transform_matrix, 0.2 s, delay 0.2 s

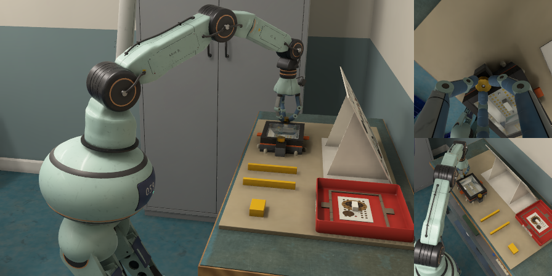R 438 494 77, 0 1 -100, 40 -91 -1, 21, tips 0 -18 147, 16 10 146, -16 9 146. Base. Camera 509 -1284 617, -19 92 -33, 98 20 1
matrix: 0.915 0.404 -0.001 0.438 0.404 -0.915 0.007 0.494 0.002 -0.006 -1.000 0.077; gripper: 0.021; thumb: 0.000 -0.018 0.147; index: 0.016 0.010 0.146; middle: -0.016 0.009 0.146
base: 0.000 0.000 0.000

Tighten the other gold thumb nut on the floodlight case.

matrix: 0.921 -0.390 0.003 0.440 -0.390 -0.921 0.005 0.494 0.001 -0.006 -1.000 0.077; gripper: 0.006; thumb: 0.000 0.004 0.135; index: -0.008 -0.004 0.130; middle: 0.008 -0.006 0.130
